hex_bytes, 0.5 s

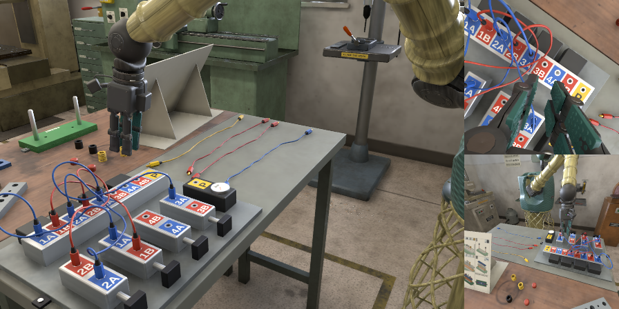R -247 354 830, -18 98 4, 27 1 96, 22. Camera 548, 0 42 91, 100 1 0

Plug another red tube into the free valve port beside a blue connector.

769A0784A794638C26B5A
